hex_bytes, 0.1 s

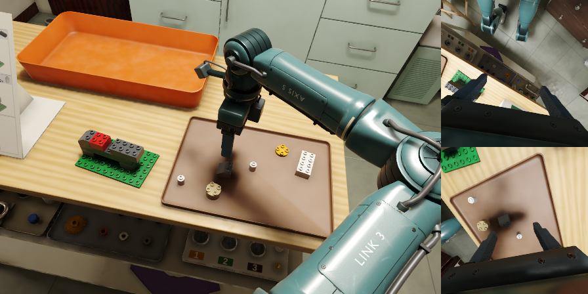R 62 495 430, -1 100 0, 35 0 93, 76. L -368 372 208, 0 100 0, -98 0 -19, 110. Base. Camera 589, 5 78 63, 100 -7 0

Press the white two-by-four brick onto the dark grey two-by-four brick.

6EC86E8148008008004E2800800800800800800000800800800
